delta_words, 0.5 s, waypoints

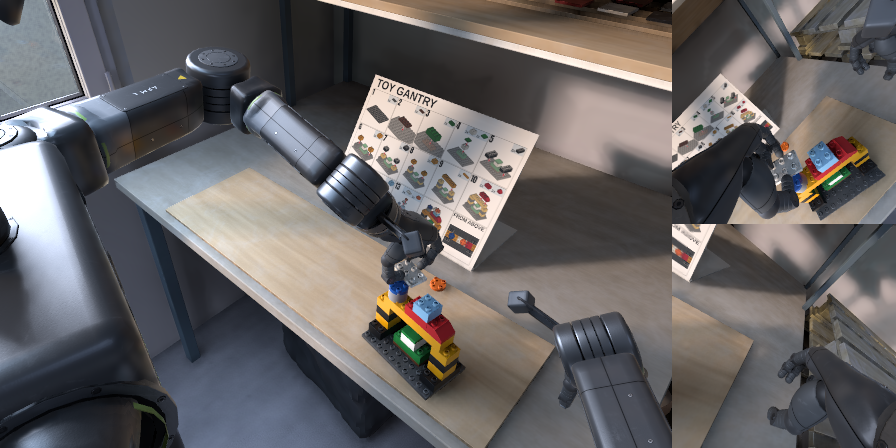R 350 616 380, 0 100 0, 79 0 61, 43, tips 16 17 125, 23 76 126, 6 76 125, -10 40 66, -22 39 59. L 118 540 536, 0 100 0, -84 0 -54, 16, tips 17 -25 106, 18 -67 108, 7 -44 66, -10 -41 59, -22 -41 54. Base. Camera 705, 0 63 78, 100 0 0

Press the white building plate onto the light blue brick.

R away 1 tipnear 1t500500500i500500500r500501499l501500499 L right 22 down 8 near 41 ccw 4 close 2t500499499i501504498m500500500r501500501l501501501 B500500500
